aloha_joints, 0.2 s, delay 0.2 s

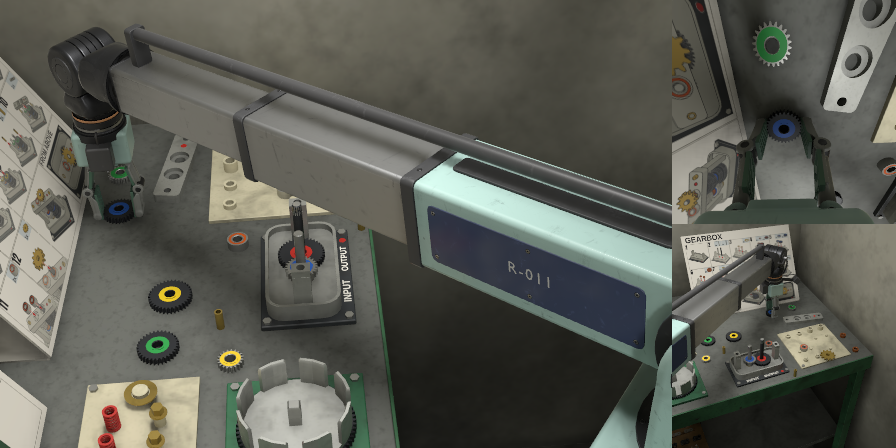R joints 9 84 217 214 0 -84 43, 923 -146 18, 0 0 -100, -79 -61 0, 42. Torso joints 715. Base. Camera -43 654 934, 47 -63 -62, -83 -56 -5
[0.165, 1.460, 0.217, 0.214, -0.002, -1.461, 0.753, 0.44, 0.715, 0.000, 0.000, 0.000]

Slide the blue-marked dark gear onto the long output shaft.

[0.176, 1.550, 0.198, 0.196, -0.002, -1.550, 0.742, 0.33, 0.715, 0.000, 0.000, 0.000]
